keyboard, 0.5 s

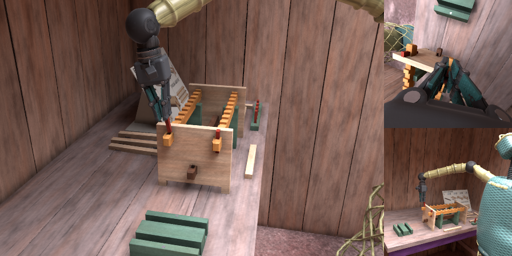R -79 363 942, 19 98 -4, -96 20 21, 9. Base. Camera 621, 0 40 92, 100 0 0

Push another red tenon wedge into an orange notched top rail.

> a1 f8 w3 x9
